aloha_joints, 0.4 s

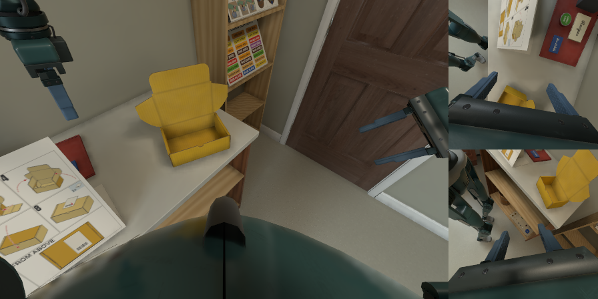R joints 86 95 -84 115 -47 70 -102, 355 -306 275, 12 71 -69, 88 25 41, 60. L joints 130 56 -121 98 -71 100 -12, 432 338 327, -10 13 -99, 75 66 1, 102. Torso joints 492. Base. Head 0 50. Camera 106 0 556, 64 0 -77, 0 -100 0
[2.268, 0.970, -2.109, 1.709, -1.235, 1.741, -0.218, 0.93, 1.496, 1.659, -1.463, 2.013, -0.822, 1.227, -1.777, 0.54, 0.492, 0.000, 0.000, 0.000, 0.000, 0.874]

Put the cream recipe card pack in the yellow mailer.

[2.268, 0.970, -2.109, 1.709, -1.235, 1.740, -0.218, 0.93, 1.496, 1.658, -1.463, 2.011, -0.822, 1.228, -1.777, 0.54, 0.492, -0.013, 0.042, -0.076, -0.002, 0.872]
